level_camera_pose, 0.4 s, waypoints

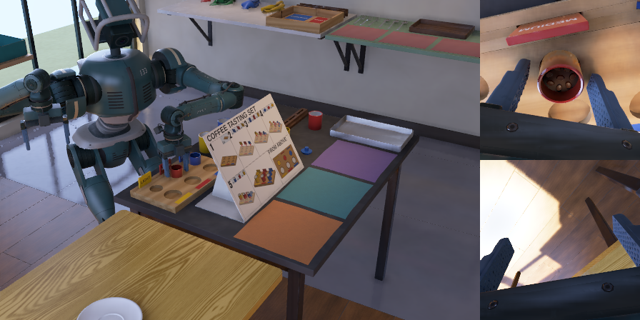R -614 794 1612, -1 100 0, 93 1 37, 110. L -226 964 1736, 1 100 1, 84 -2 54, 64. Base. Camera 1007, 0 47 88, 100 0 0
R347698653499600500593501537110 L444741684501600501584498554064 B500500500

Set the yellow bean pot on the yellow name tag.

L445729685500600501584499554064
